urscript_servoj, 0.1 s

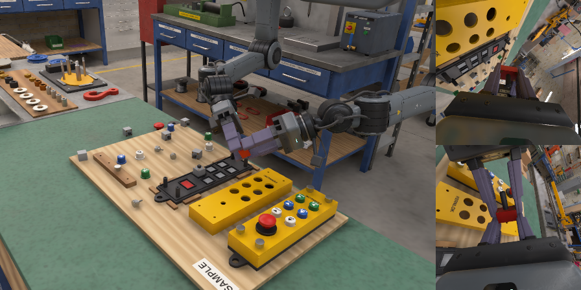R joints -4 -4 2 95 -54 -29 117, 495 -24 138, 55 71 -43, 62 0 79, 35. L joints -2 15 -22 100 -34 -21 -47, 481 0 149, 56 -71 -43, 62 0 79, 35. Torso joints 601. Base. Camera 1164 383 565, -73 -50 -47, -59 81 5
servoj([-0.0720, -0.0773, 0.0409, 1.6522, -0.9342, -0.5127, 2.0367]) # right
rq_move(161) # right
servoj([-0.0271, 0.2548, -0.3825, 1.7466, -0.5977, -0.3733, -0.8219]) # left
rq_move(161) # left
set_torso([0.601])
set_base([0.000, 0.000, 0.0000])

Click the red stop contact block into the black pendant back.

servoj([-0.0715, -0.0771, 0.0409, 1.6488, -0.9329, -0.5108, 2.0341]) # right
rq_move(120) # right
rq_move(188) # left
set_base([0.000, 0.000, -0.0001])
